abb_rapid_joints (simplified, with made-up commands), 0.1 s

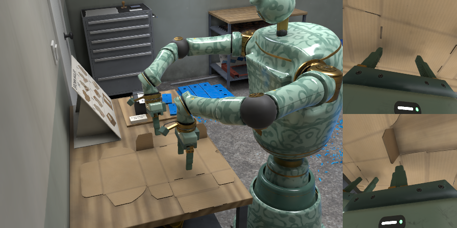R joints 99 24 -98 80 125 -82 77, 557 -59 63, -1 28 -96, 0 -96 -28, 0. L joints 105 29 -107 101 113 -87 97, 500 117 40, 7 -1 -100, 0 -100 1, 90. Torso joints 286. Base. Camera 758 1082 736, -20 -87 -46, -97 25 -6
T_ROB_R: MoveAbsJ [99.4,23.7,-97.8,80.4,124.6,-81.7,77.2], v10, fine, tool0;
T_ROB_R: g_MoveTo 0.0;
T_ROB_L: MoveAbsJ [105.0,29.4,-107.5,101.0,113.2,-86.7,97.0], v10, fine, tool0;
T_ROB_L: g_MoveTo 90.0;
Set_torso [286.5];
Set_base [0.0,0.0,0.0];

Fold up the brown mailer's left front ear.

T_ROB_R: MoveAbsJ [100.6,21.2,-99.9,82.3,122.4,-81.6,82.0], v100, fine, tool0;
T_ROB_R: g_MoveTo 36.9;
T_ROB_L: MoveAbsJ [105.9,35.2,-108.1,105.9,113.8,-87.4,96.1], v300, fine, tool0;
T_ROB_L: g_MoveTo 50.0;
